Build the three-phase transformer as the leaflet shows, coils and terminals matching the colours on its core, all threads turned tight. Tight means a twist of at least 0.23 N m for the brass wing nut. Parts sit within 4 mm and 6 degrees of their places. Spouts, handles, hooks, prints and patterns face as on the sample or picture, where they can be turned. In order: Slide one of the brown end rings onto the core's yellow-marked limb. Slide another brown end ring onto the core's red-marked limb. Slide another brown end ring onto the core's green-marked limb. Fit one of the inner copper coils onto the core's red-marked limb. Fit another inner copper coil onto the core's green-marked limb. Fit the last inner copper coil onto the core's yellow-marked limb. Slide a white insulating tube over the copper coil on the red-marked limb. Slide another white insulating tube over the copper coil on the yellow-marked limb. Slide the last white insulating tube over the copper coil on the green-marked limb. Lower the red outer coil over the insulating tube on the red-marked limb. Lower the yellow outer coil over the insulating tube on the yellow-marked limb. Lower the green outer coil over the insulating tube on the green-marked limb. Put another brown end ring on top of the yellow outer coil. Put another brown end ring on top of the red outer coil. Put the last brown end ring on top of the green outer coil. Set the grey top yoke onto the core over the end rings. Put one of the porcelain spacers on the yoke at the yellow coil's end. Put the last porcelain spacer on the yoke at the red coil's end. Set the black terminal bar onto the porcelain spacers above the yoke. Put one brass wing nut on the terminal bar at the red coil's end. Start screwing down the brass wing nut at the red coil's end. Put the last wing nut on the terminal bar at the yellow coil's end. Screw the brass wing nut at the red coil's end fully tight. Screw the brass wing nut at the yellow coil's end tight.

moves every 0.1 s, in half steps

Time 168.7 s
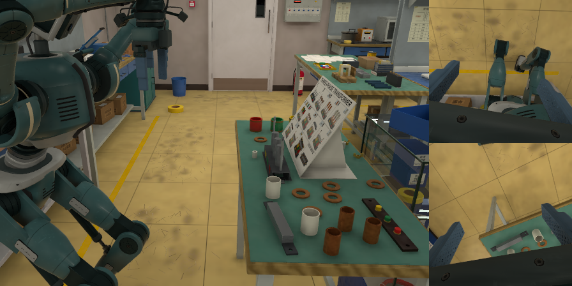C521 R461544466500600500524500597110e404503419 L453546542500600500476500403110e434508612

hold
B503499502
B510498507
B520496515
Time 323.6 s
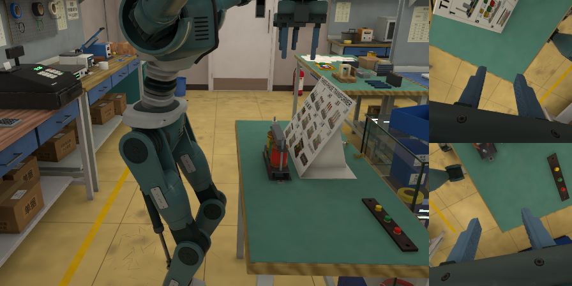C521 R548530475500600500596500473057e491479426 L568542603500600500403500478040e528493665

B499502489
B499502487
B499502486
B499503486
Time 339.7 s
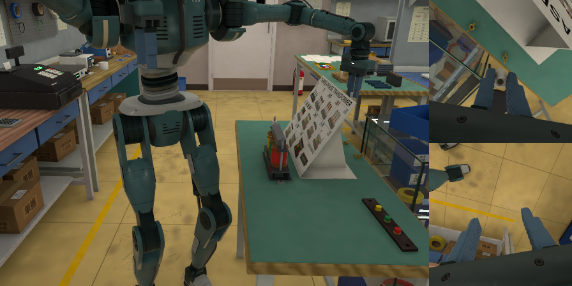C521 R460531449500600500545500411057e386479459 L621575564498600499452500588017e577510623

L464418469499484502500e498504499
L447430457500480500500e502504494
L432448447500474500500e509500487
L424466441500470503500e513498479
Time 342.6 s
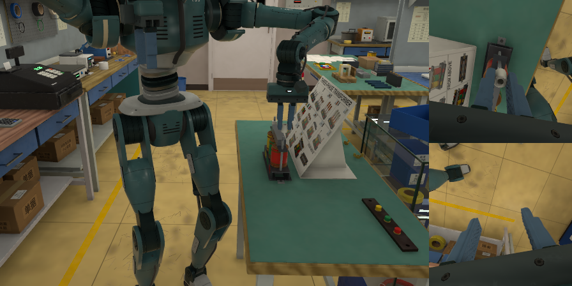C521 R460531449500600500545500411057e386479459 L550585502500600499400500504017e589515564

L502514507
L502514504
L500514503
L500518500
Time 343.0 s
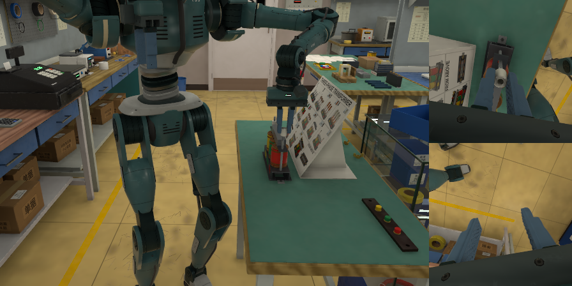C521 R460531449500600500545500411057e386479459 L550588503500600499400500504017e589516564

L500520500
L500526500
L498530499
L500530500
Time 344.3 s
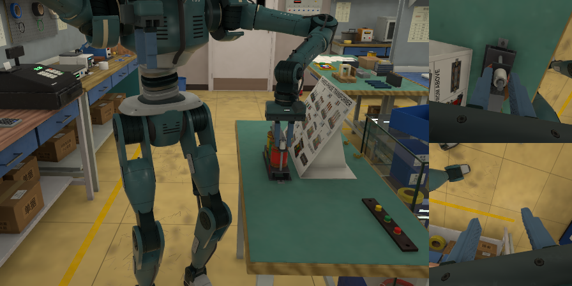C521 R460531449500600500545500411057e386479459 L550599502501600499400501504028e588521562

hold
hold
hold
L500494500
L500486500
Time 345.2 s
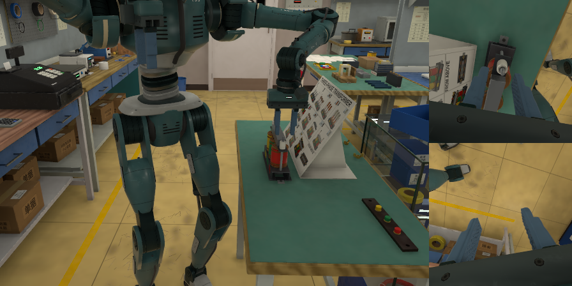C521 R460531449500600500545500411057e386479459 L551587503500600499400500502034e589515565

L541422522502488501509
L556430530501482498500
L569438536501476498500
L576442541502474501500
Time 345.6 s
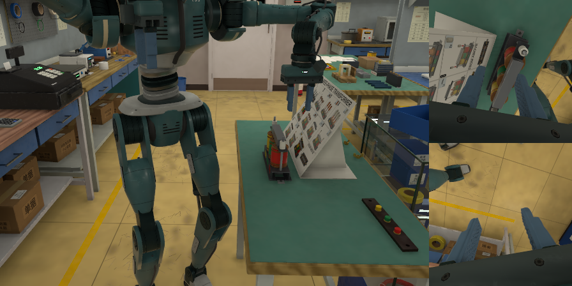C521 R460531449500600500545500411057e386479459 L563571510500600499401500489043e590510578

L581446543502474501500
L583452545501474498500
L584458546501474498500
L586466544502474501500
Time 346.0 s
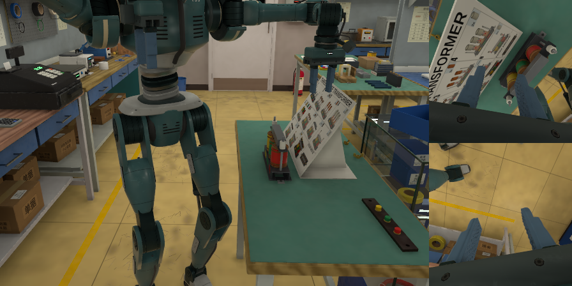C521 R460531449500600500545500411057e386479459 L580561519500600500405500469043e589508593

L590476545502472501500
L592486547501472498500
L593498548501474498500
L590510545501476498500
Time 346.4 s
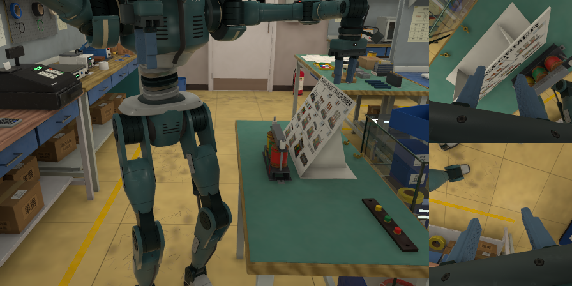C521 R460531449500600500545500411057e386479459 L600557530499600500413499450043e587508603

L587524543500476497500
L584536540500476497500
L579550536500476500500
L568560529500476500500
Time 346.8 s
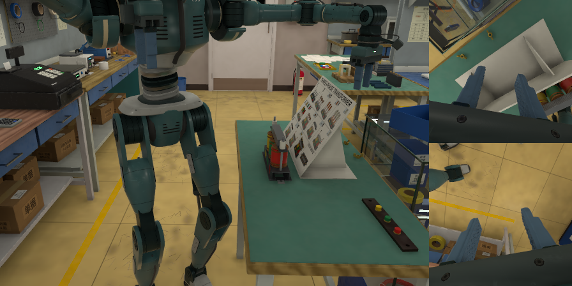C521 R460531449500600500545500411057e386479459 L619565539499600500424499435043e586509605

L548570520501476498500
L528574511501476498500
L513568503502474501500e507504482
L504556501503472503500e508502481
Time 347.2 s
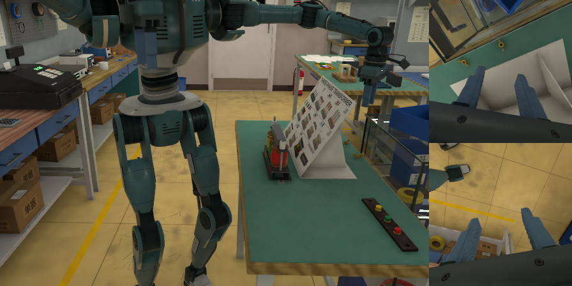C521 R460530449500600500545500411057e386479459 L626580542498600501438499422043e587511602

L502544501503470505500e507504480
L500534500503468508500e507508477
L499528502503466508500e507504480
L497528503505468510500
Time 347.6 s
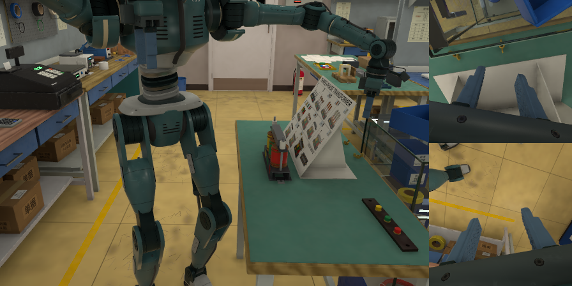C521 R460531449500600500545500411057e386479459 L626588542492600502458499409043e588512597

L497528503505470510500
L496530505504470511500
L496530505504474511500
L496532505504480511500
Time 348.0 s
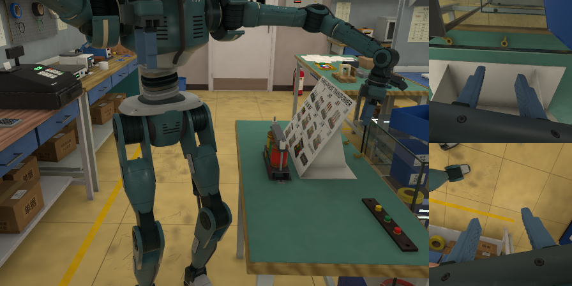C521 R460531449500600500545500411057e386479459 L626595543483599503479500402043e589514593

L496536502501486508500
L498536499499492504500
L501536498498494499500
L504536495499492492500
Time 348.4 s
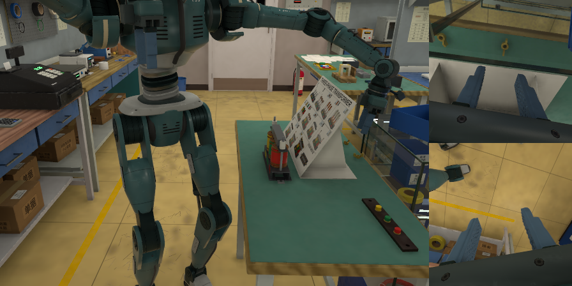C521 R460531449500600500545500411057e386479459 L626603543480598502488499401043e589517589

L507534495500488484500
L507532495500488479500
L505530497498492475500
L504530498496496473500
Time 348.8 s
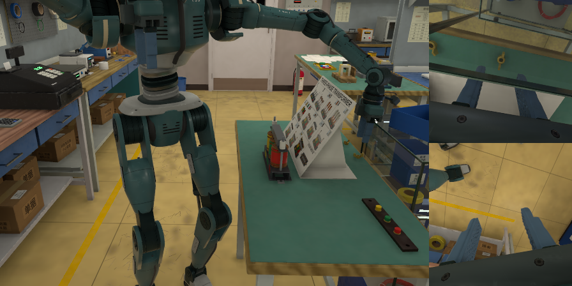C521 R460531449500600500545500411057e386479459 L627610542494600500496500400043e589518591

L501530498498496475500
L498528499500492479500
L494524500499490483500
L494518500499492489500
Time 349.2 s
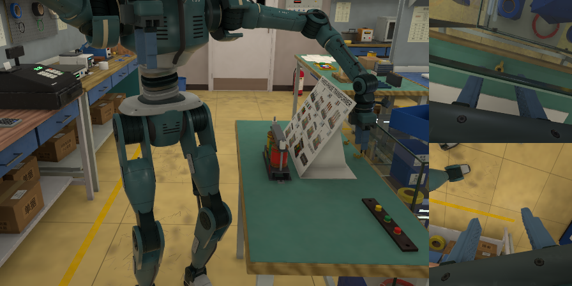C521 R460531449500600500545500411057e386479459 L627616541511599500501500400043e589518593

L497510500501496493500
L500504500500498497500
hold
hold
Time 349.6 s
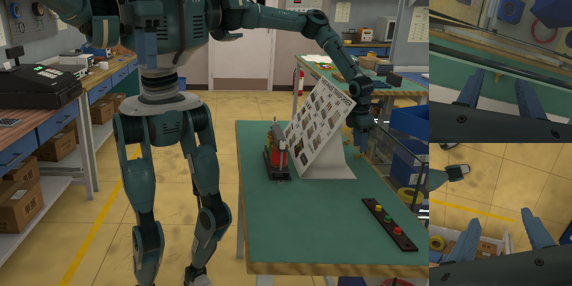C521 R460531449500600500545500411057e386479459 L626617542514599500503500400043e589519593

hold
L500502500
L500506500
L500512500
L500518500
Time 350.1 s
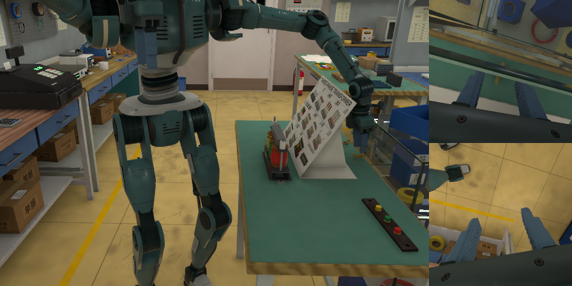C521 R460531449500600500545500411057e386479459 L626619542514599500503500400043e589519592

L500522500
L497524500
L499522502
L500518500
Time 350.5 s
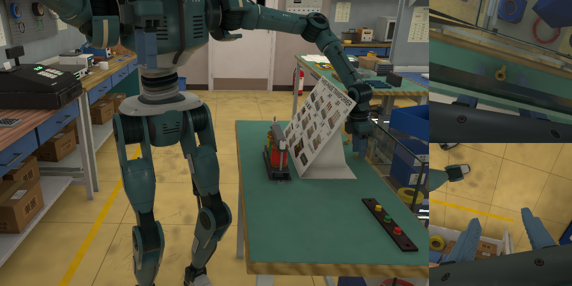C521 R460531449500600500545500411057e386479459 L626624542514599500503500400043e589521590

L500514500
L500508500
L500504500
hold
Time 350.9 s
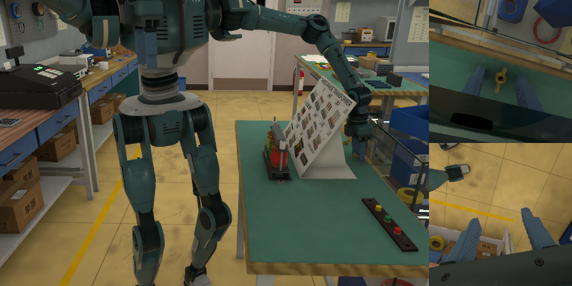C521 R460531449500600500545500411057e386479459 L626626542514599500503500400043e589522589

hold
L500500500500500500466
hold
hold
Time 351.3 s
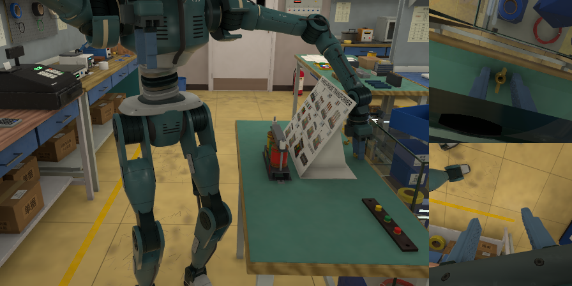C521 R460531449500600500545500411057e386479459 L626626542514599500503500400025e589522589

hold
hold
hold
hold
L500500500500500500494
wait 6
L498502499
hold
hold
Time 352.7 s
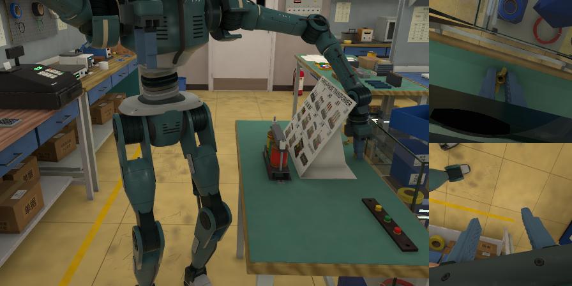C521 R460531449500600500545500411057e386479459 L626626542514599500503500400014e589522589

L500496500
L500490500
L500476500e502484507
L500466500
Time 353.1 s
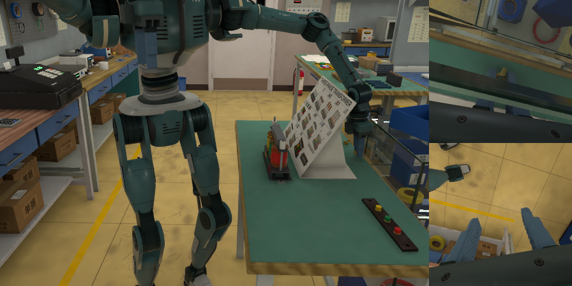C521 R460530449500600500545500411057e386479459 L626622542514599500503499400014e589521590

L501462498500502503500
L503464500502506507500
L506464500501508514500
L506466500500510521500
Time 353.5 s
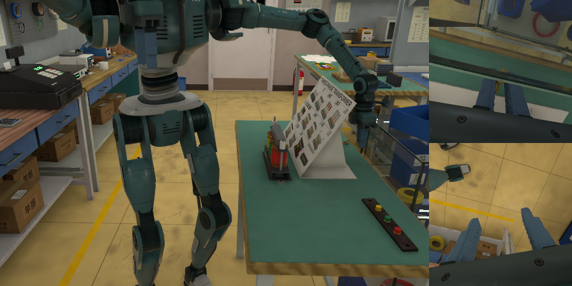C521 R460531449500600500545500411057e386479459 L627614542506600500499500400014e589518592

L502468501500508524500
L497468500501504527500
L495468503502506525500
L495466503503510524500
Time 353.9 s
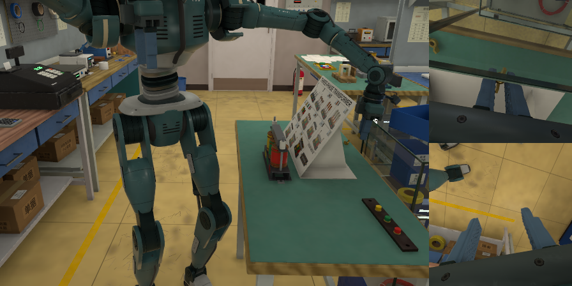C521 R460531449500600500545500411057e386479459 L626607542487599501493500400014e589518590

L493464505502512520500
L493462505501512514500
L499462504502510504500
L502462501500508497500
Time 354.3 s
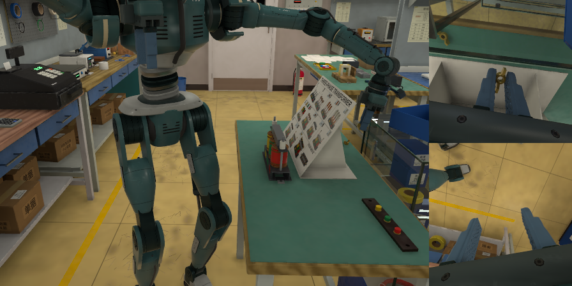C521 R460531449500600500545500411057e386479459 L625599543480598503484500401014e589516590

L504464498499512492500
L505464497498518487500
L504468495498526487500
L503472497496530489500
